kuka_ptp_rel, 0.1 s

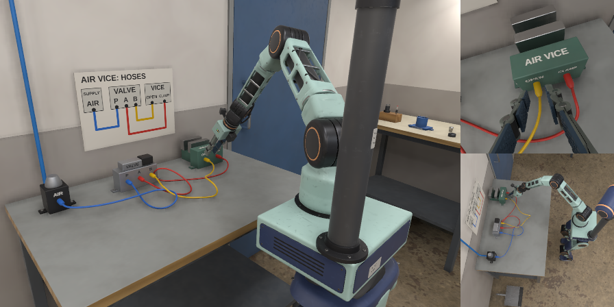R joints 32 51 12 86 45 10 112, 726 -232 95, 64 -2 -77, -2 -100 0, 31. Torso joints 423. Base. Camera -303 623 540, 69 -65 -32, -68 -73 1

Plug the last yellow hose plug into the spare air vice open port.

PTP_REL {A1 0.97, A2 -3.19, A3 0.14, A4 3.19, A5 0.24, A6 0.66, A7 -0.20}
GRIP(69.9)
